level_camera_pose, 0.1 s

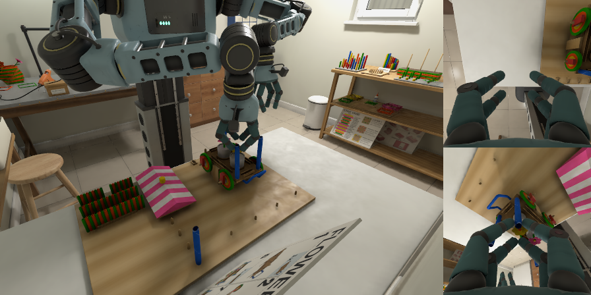R 42 262 477, 6 96 26, -99 1 17, 11, tips 19 -12 131, 19 16 131, -19 9 131, -19 -6 131. L 151 268 738, 9 99 -14, -81 -1 -58, 38, tips 19 27 131, 19 -27 131, -19 -27 131, -19 27 131. Base. Camera 429, 0 51 86, 100 0 0
R510565369506596526401501517011t500500500i500500500m500500500r500500500 L538567435509599486419499442038t500500500i500500500m500500500r500500500 B500500500

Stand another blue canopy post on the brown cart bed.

R510564369506596526401501517027t500492500i500509500m500510500r500487500 Lt500499500m500501500
